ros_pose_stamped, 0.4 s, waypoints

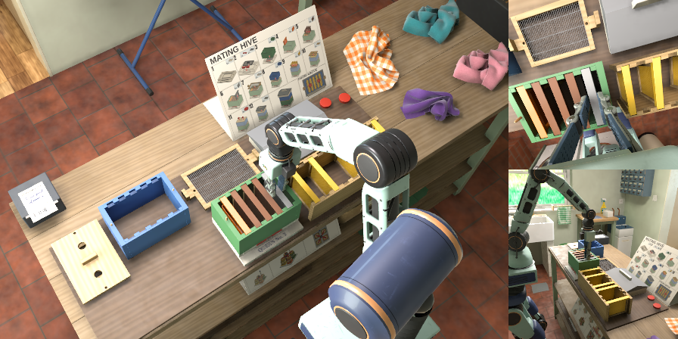R 437 -6 1017, -1 1 -100, 1 -100 -1, 21. Base. Camera -152 502 2403, 42 -30 -86, -56 -83 2
pose: {position: {x: 0.4370, y: -0.0063, z: 1.0172}, orientation: {x: -1.000, y: -0.004, z: 0.003, w: 0.004}}
gripper: {position: 0.0210}
base: {forward: 0.0000, left: 0.0000, turn_left: 0.000}

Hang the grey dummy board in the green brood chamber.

pose: {position: {x: 0.4370, y: -0.0064, z: 1.0362}, orientation: {x: -1.000, y: 0.009, z: 0.004, w: 0.004}}
gripper: {position: 0.0212}
